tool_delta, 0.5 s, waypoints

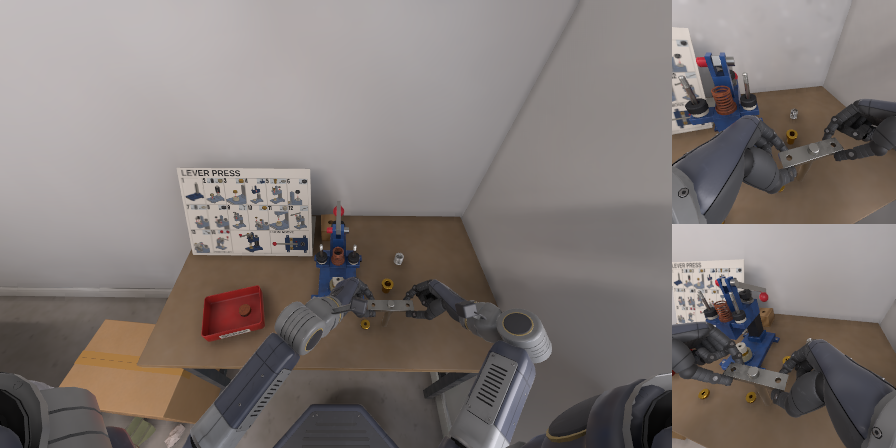R 182 606 263, -64 77 1, 3 1 100, 10, tips 17 30 124, 17 64 125, 6 45 62, -10 43 56, -22 42 51. L 86 605 266, 65 76 -3, -4 -1 -100, 11, tips 15 -28 124, 15 -63 126, 7 -45 62, -10 -42 56, -22 -42 51. Base. Head 0 49. Camera 751, 0 75 66, 100 0 0

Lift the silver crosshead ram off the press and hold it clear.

R494500506500500500490t504529489i503472488m500500500r500500500l501499500 L494500506500500500489t504469488i506530486m500500500r500501501l500500500 B500500500
